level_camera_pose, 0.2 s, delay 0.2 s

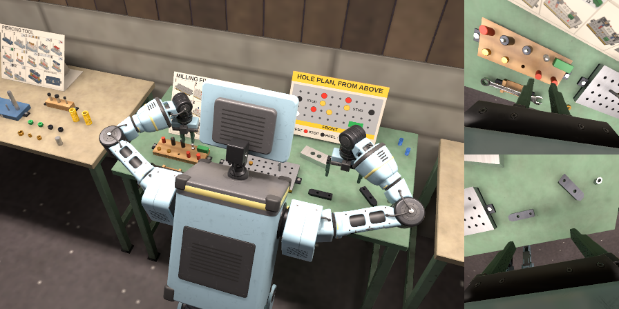R 380 1284 1075, -1 100 -1, 95 0 -31, 110. L -242 1345 1356, 1 100 0, 99 -1 -14, 31. Base. Camera 1468, -3 73 68, 100 4 0
R595821519499600499595500469110 L440836589501600500599499486031 B500500500

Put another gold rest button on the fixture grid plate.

L418845594500600500600500491031
